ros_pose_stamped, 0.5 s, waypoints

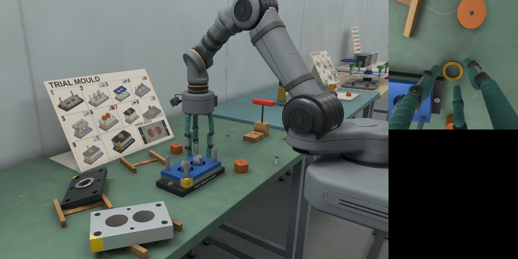R 539 63 32, 0 0 -100, 77 -64 1, 56. Base. Camera -61 819 411, 60 -74 -30, -78 -63 -1
pose: {position: {x: 0.5387, y: 0.0625, z: 0.0323}, orientation: {x: 0.905, y: 0.424, z: 0.001, w: 0.003}}
gripper: {position: 0.0562}
base: {forward: 0.0000, left: 0.0000, turn_left: 0.000}

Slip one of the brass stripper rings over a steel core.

pose: {position: {x: 0.5387, y: 0.0631, z: 0.0179}, orientation: {x: 0.905, y: 0.425, z: 0.002, w: 0.004}}
